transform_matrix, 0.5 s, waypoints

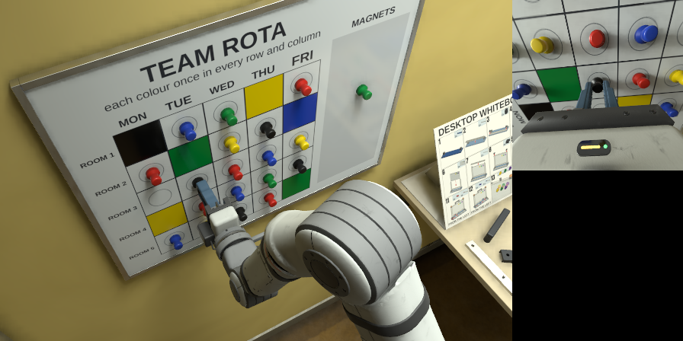R 573 304 1147, 94 33 -1, -1 0 -100, 20. Camera 19 246 1880, 63 -5 -78, -13 -99 -4
matrix: 0.330 -0.009 0.944 0.573 -0.944 0.004 0.330 0.304 -0.007 -1.000 -0.007 1.147; gripper: 0.020

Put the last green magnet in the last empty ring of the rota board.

matrix: 0.331 -0.008 0.944 0.579 -0.944 0.006 0.331 0.306 -0.008 -1.000 -0.006 1.147; gripper: 0.042
